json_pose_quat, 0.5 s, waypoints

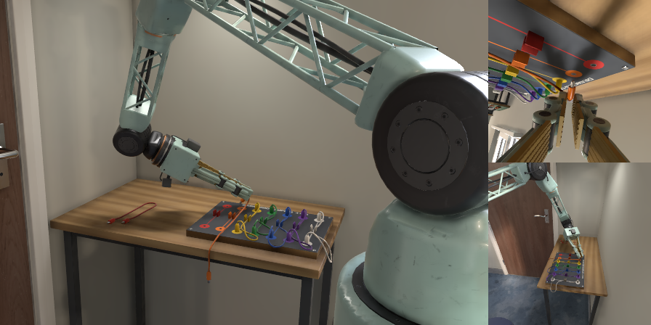R 502 -653 870, -75 -45 -48, 51 -86 0, 9. Base. Camera 85 531 1284, 32 -91 -25, -94 -34 3
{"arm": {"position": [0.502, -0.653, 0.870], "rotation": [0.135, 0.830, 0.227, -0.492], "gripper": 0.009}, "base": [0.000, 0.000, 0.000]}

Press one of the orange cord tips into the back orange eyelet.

{"arm": {"position": [0.503, -0.651, 0.854], "rotation": [0.141, 0.822, 0.224, -0.505], "gripper": 0.005}}
